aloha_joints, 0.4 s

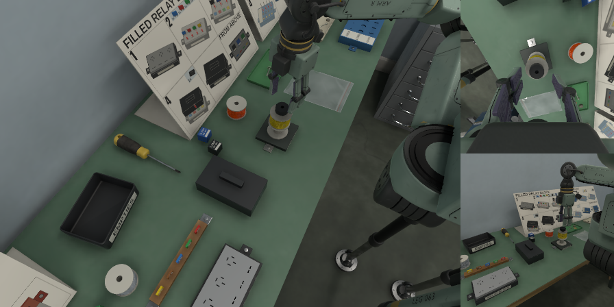R joints 92 112 -62 125 -56 98 148, 531 -121 151, 0 0 -100, 95 -30 0, 57. Torso joints 509. Base. Camera 403 374 694, 26 -46 -85, -88 -48 -1
[1.609, 1.951, -1.087, 2.182, -0.981, 1.716, 2.586, 0.47, 0.509, 0.000, 0.000, 0.000]

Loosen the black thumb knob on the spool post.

[1.621, 1.948, -1.147, 2.231, -1.016, 1.651, 2.802, 0.37, 0.510, 0.000, 0.000, 0.000]
